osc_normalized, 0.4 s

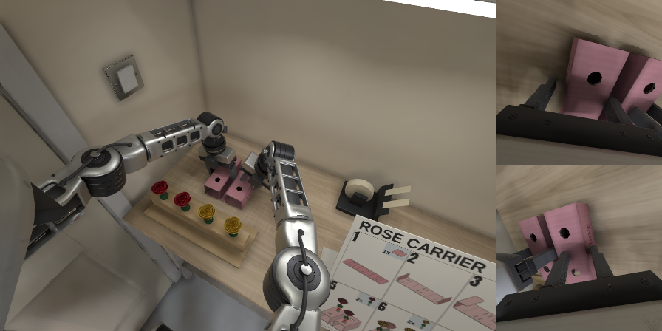R 617 38 59, 9 41 -91, 3 -91 -41, 39. L 616 143 27, -2 -14 -99, 4 -99 13, 78. Camera 227 -150 655, 57 29 -77, 47 -88 2

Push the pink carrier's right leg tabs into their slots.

[-0.001, 0.005, -0.036, 0.000, 0.000, 0.000, 0.29, 0.003, -0.023, -0.026, -0.068, -0.004, 0.000, -0.42]
